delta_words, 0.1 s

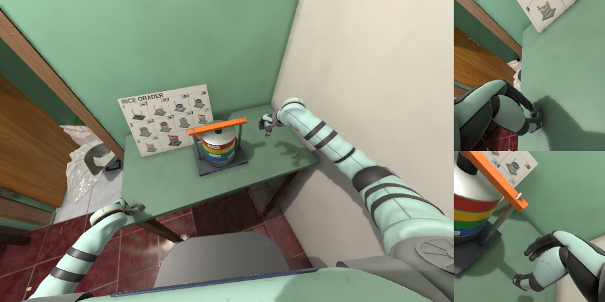R 171 485 488, -2 100 0, -31 -1 95, 35, tips 12 16 104, 18 64 105, 4 64 105. L -405 659 191, 0 100 0, 69 0 -72, 6, tips 13 -24 105, 13 -50 106, 5 -36 61. Base. Head -5 49. Camera 671, 0 79 61, 100 0 0

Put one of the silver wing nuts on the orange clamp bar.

R right 0 close 1t500500500i500500500m500500500 L up 1 close 6t501486496i502513496m500500497 B500500500
